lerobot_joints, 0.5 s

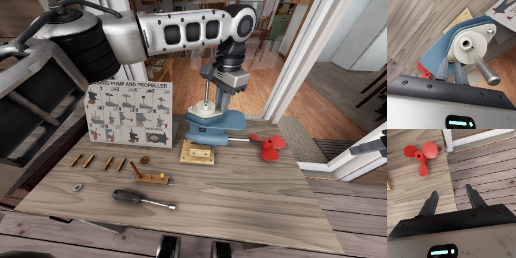R joints 135 103 -120 121 -98 88 19, 358 -439 232, 34 0 -94, 0 -100 0, 66. L joints 103 0 -93 65 103 -93 11, 478 -51 267, 0 0 -100, 81 59 0, 16. Torso joints 375. Base. Head 5 45. Camera 121 7 511, 71 6 -71, 9 -100 0
{"right_j1.pos": 134.7, "right_j2.pos": 103.1, "right_j3.pos": -120.0, "right_j4.pos": 121.0, "right_j5.pos": -97.6, "right_j6.pos": 88.0, "right_j7.pos": 19.4, "right_grip.pos": 60, "left_j1.pos": 103.4, "left_j2.pos": -0.1, "left_j3.pos": -93.1, "left_j4.pos": 65.3, "left_j5.pos": 103.3, "left_j6.pos": -92.8, "left_j7.pos": 11.2, "left_grip.pos": 15, "t1.pos": 375.1, "forward.pos": 0.0, "left.pos": 0.0, "turn_left.pos": 0.0, "pan.pos": 5.1, "tilt.pos": 44.9}

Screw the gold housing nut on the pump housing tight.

{"right_j1.pos": 134.7, "right_j2.pos": 103.1, "right_j3.pos": -120.0, "right_j4.pos": 121.0, "right_j5.pos": -97.6, "right_j6.pos": 87.9, "right_j7.pos": 19.4, "right_grip.pos": 60, "left_j1.pos": 102.7, "left_j2.pos": 0.1, "left_j3.pos": -91.9, "left_j4.pos": 65.6, "left_j5.pos": 102.1, "left_j6.pos": -93.4, "left_j7.pos": -0.6, "left_grip.pos": 0, "t1.pos": 375.0, "forward.pos": 0.1, "left.pos": 0.0, "turn_left.pos": 0.0, "pan.pos": 5.1, "tilt.pos": 44.8}
